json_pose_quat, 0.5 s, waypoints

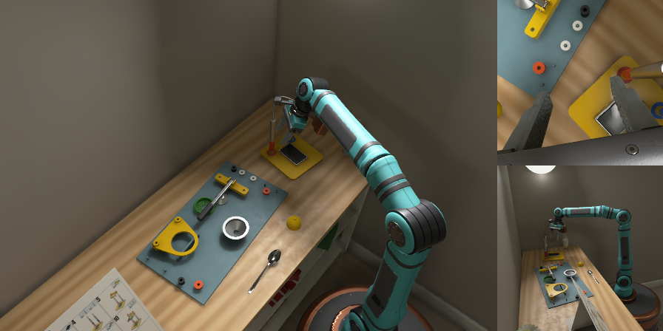R 694 19 231, 19 38 -91, 94 -34 5, 62. Base. Camera -181 640 1347, 56 -31 -77, -49 -87 0
{"arm": {"position": [0.694, 0.019, 0.231], "rotation": [0.101, -0.796, -0.566, -0.190], "gripper": 0.062}, "base": [0.000, 0.000, 0.000]}

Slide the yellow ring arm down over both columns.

{"arm": {"position": [0.651, 0.229, 0.186], "rotation": [0.077, -0.709, -0.690, -0.127]}}
